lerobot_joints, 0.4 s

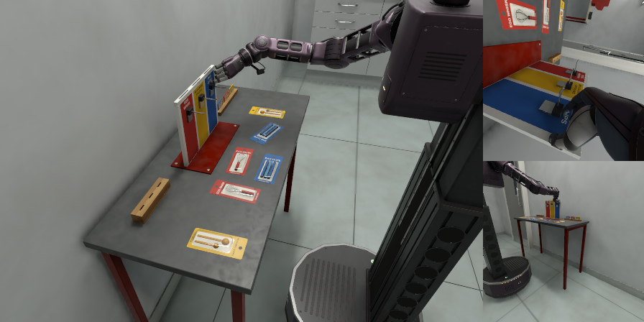R joints 40 42 -31 71 99 -44 -123, 643 -245 989, 86 2 -51, 0 100 3, 24, tips 12 14 104, 11 65 105, 5 36 62, -9 34 55, -18 33 50. Torso joints 740. Base. Camera 226 742 1459, 24 -74 -62, -95 -30 -1
{"j1.pos": 39.9, "j2.pos": 42.1, "j3.pos": -30.8, "j4.pos": 70.7, "j5.pos": 99.0, "j6.pos": -43.7, "j7.pos": -122.9, "grip.pos": 29, "thumb_x.pos": 12.3, "thumb_y.pos": 14.5, "thumb_z.pos": 104.3, "index_x.pos": 11.1, "index_y.pos": 65.0, "index_z.pos": 104.8, "middle_x.pos": 5.1, "middle_y.pos": 36.3, "middle_z.pos": 62.1, "ring_x.pos": -8.5, "ring_y.pos": 34.1, "ring_z.pos": 55.0, "little_x.pos": -17.9, "little_y.pos": 32.5, "little_z.pos": 49.8, "t1.pos": 740.0, "forward.pos": 0.0, "left.pos": 0.0, "turn_left.pos": 0.0}

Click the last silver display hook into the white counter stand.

{"j1.pos": 40.7, "j2.pos": 41.4, "j3.pos": -32.3, "j4.pos": 69.0, "j5.pos": 97.5, "j6.pos": -44.5, "j7.pos": -122.4, "grip.pos": 28, "thumb_x.pos": 12.6, "thumb_y.pos": 14.7, "thumb_z.pos": 104.3, "index_x.pos": 14.6, "index_y.pos": 62.8, "index_z.pos": 105.9, "middle_x.pos": 5.0, "middle_y.pos": 36.7, "middle_z.pos": 61.7, "ring_x.pos": -8.7, "ring_y.pos": 34.0, "ring_z.pos": 54.2, "little_x.pos": -17.2, "little_y.pos": 32.5, "little_z.pos": 49.0, "t1.pos": 738.5, "forward.pos": 0.1, "left.pos": 0.0, "turn_left.pos": 0.0}
